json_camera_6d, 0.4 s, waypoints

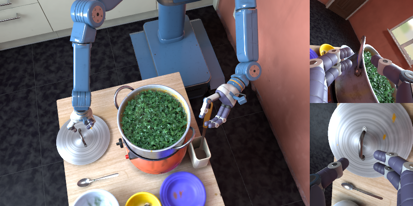R -332 109 1357, -20 55 81, 84 -33 43, 41, tips 0 -30 146, 12 28 147, -12 28 147. L 181 55 1049, -67 73 -16, -57 -63 -52, 31, tips 0 25 145, 12 -24 147, -12 -24 147. Camera 1381, -3 -44 -90
{"right": {"position": [-0.332, 0.109, 1.357], "rotation": [-0.503, -0.769, 0.395, 0.840, -0.328, 0.431], "gripper": 0.041, "thumb": [0.000, -0.030, 0.146], "index": [0.012, 0.028, 0.147], "middle": [-0.012, 0.028, 0.147]}, "left": {"position": [0.181, 0.055, 1.049], "rotation": [0.477, 0.255, -0.841, -0.574, -0.634, -0.518], "gripper": 0.031, "thumb": [0.000, 0.025, 0.145], "index": [0.012, -0.024, 0.147], "middle": [-0.012, -0.024, 0.147]}}

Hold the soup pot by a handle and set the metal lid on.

{"right": {"position": [-0.344, 0.140, 1.399], "rotation": [-0.429, -0.803, 0.414, 0.876, -0.257, 0.409], "gripper": 0.028, "thumb": [0.000, -0.024, 0.144], "index": [0.012, 0.024, 0.146], "middle": [-0.012, 0.024, 0.146]}, "left": {"position": [0.155, 0.082, 1.044], "rotation": [0.467, 0.261, -0.845, -0.587, -0.623, -0.517], "gripper": 0.019, "thumb": [0.000, 0.020, 0.144], "index": [0.012, -0.020, 0.146], "middle": [-0.012, -0.020, 0.146]}}
